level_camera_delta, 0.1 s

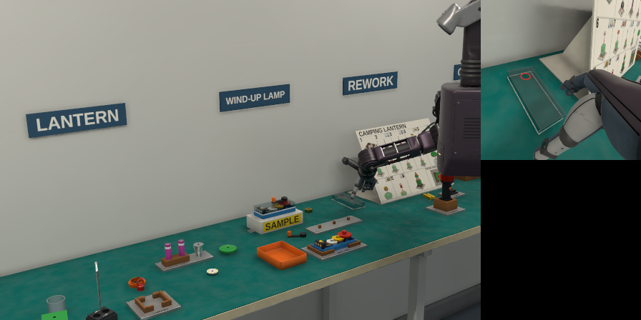R 415 671 2047, -30 94 19, 52 -1 85, 81, tips 12 -10 103, 20 89 104, 5 89 105, -8 34 55, -18 32 50. Base. Camera 737, -1 25 97, 100 3 0

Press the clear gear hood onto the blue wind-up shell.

R495497506500508500500t500506501i500494501m500496499r500500499l500500500 B500500500
